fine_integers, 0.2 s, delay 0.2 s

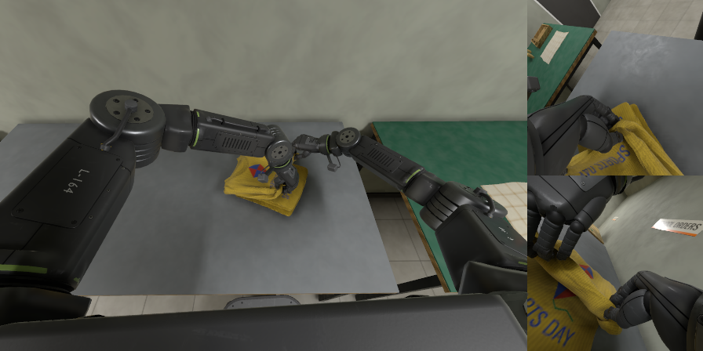R 596 -135 121, 20 34 -92, 39 84 39, 0, tips 14 32 104, 18 45 106, 3 44 106, -11 38 102, -23 40 92. L 466 -72 122, 17 34 -92, 25 89 38, 2, tips 11 -36 103, 19 -51 105, 3 -51 105, -11 -47 103, -23 -47 91. Base. Head -3 55. Camera 127 -5 685, 57 -3 -82, -5 -100 0
59568,-13520,12149,6462,28922,5723,5,1442,3188,10441,1842,4507,10638,343,4398,10618,-1072,3793,10192,-2329,4000,9211,46563,-7180,12219,4181,29405,5616,233,1052,-3571,10293,1853,-5062,10540,339,-5066,10456,-1060,-4746,10333,-2324,-4689,9122,0,0,0,-534,9603

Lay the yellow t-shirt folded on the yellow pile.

58666,-15494,10279,6573,29045,5954,0,1877,7124,7883,1455,1697,9080,416,3075,9873,-1066,3768,10179,-2319,3997,9211,45572,-9170,10401,4159,29313,5758,0,1843,-7007,8014,1613,-2826,9460,384,-4001,9963,-1074,-4550,10220,-2317,-4684,9123,-1,9,0,-530,9604
